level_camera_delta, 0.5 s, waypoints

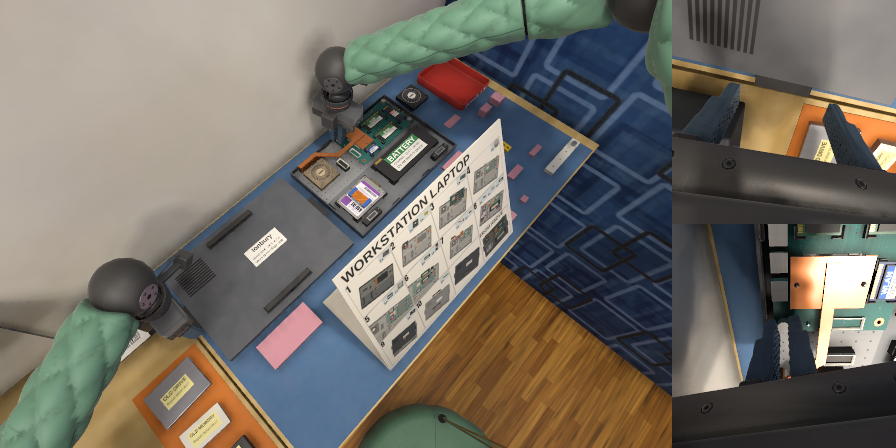R -13 754 597, -1 100 0, 85 0 -53, 10. L -319 726 145, 0 100 0, 71 0 -70, 80. Base. Camera 793, -2 90 43, 100 2 0

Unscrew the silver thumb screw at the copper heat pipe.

R500500500500454500515 L500500500 B500500500
